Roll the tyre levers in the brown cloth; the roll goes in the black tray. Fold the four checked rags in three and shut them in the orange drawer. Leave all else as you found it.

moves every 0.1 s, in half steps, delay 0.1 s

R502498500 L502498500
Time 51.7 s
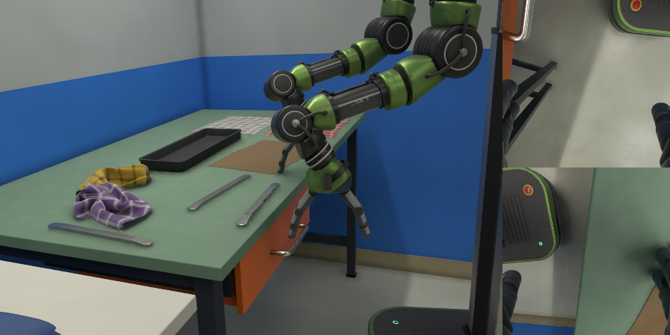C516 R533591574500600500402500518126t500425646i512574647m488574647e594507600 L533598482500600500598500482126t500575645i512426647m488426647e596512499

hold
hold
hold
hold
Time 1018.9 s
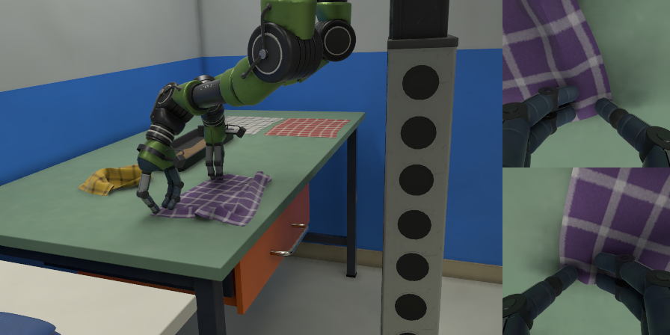C516 R471591571499600500485500401015t500484645i512516646m488516646e549507569 L442591513499600500431499427015t500517645i512484646m488484646e513507469

R503504497t500504500i500496500m500495500 Lt500495500i500505500m500504500
R503504497t500504500i500496500 L504504501t500495500i500505500m500504500
R503504497t500504500i500495500m500495500 L504504501t500495500i500505500m500505500
R503504497t500504500i500495500m500495500 L504504501t500495500i500505500
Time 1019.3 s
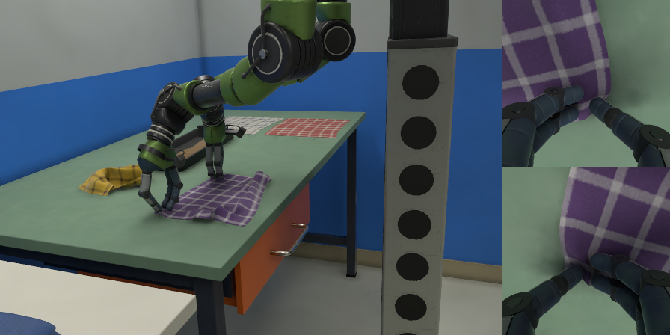C516 R471591571499600500485500401005t500489645i512512647m488511647e549507568 L443591513499600500431500427005t500510645i512490647m488486647e513507469

R503504497t500504500i500495500m500495500 L504502501t500495500i500505500m500505500
Rt500504500i500495500m500495500 L504504501t500495500i500505500m500505500
R503506497t500504500i500495500m500494500 L504504501t500495500i500505500m500506500
Rt500505500i500494500m500499500 Lt500495500i500506500m500506500
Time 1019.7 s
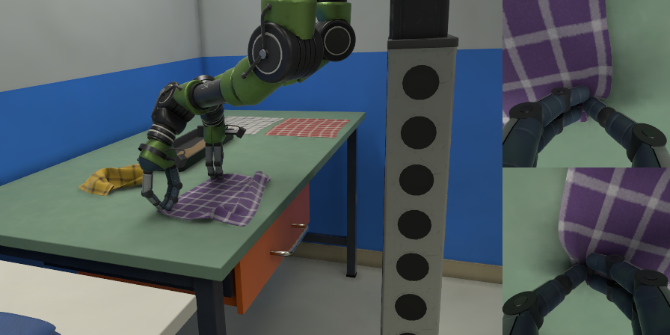C516 R471591570499600500485500401000t500492646i512508647m488509647e549507568 L443591514500600500431500427000t500505645i512495647m488489647e513507469

R503506497t500500499i500494500 L504504499t500496498i500504498m500504498
R503506497t500500499i500493499 L504504499t500490495i500509496m500509496
R503506497t500507497i500494497m500493497 Lt500484491i500513493m500513494
Rt500514494i500491495m500489495 Li500514494m500513495
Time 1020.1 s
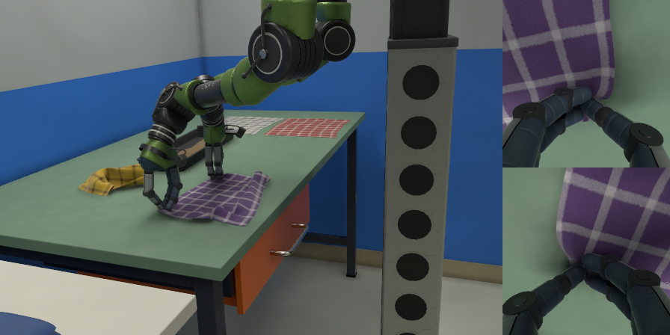C516 R471591570499600500485500401000t500491646i512504647m488508647e549507568 L443591514500600500431500427000t500502644i512497647m488494646e513507469

Rt500518492i500488494m500486494
Ri500488494
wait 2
R504502499 L502500499
R504500499 L502498499
R504494499 L502492499
R504490499 L502486499
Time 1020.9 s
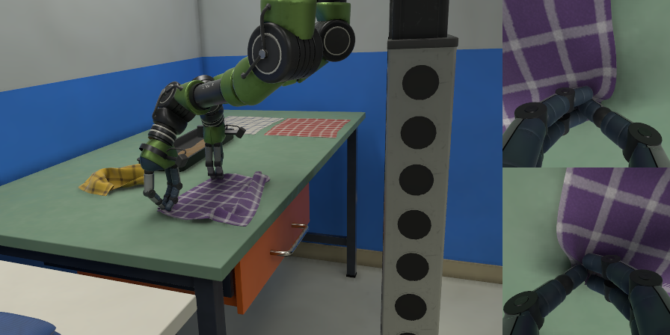C516 R471591570499600500485500401000t500493645i512505647m488507647e549507568 L443591514500600500431500427000t500501644i512498647m488495646e513507469

R502482501 L502480499
R502476501 L504476499
R502474501 L504474499
R502474499 L502474499
